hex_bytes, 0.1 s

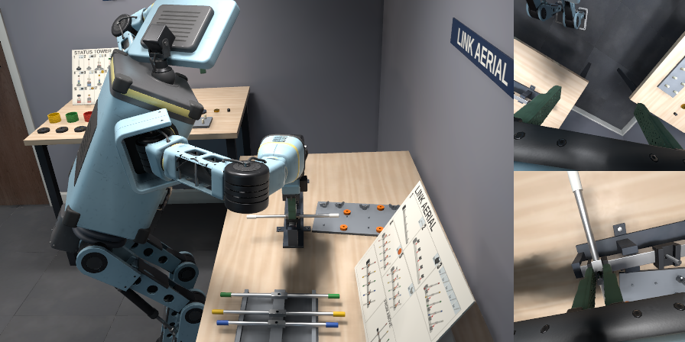R 47 775 1229, 0 100 0, 7 0 100, 13. L -245 491 1825, 0 100 0, -27 0 96, 110. Base. Camera 1628, -3 46 89, 100 7 0

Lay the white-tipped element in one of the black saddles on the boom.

800800800800800800BF6800800800800800800000800800800
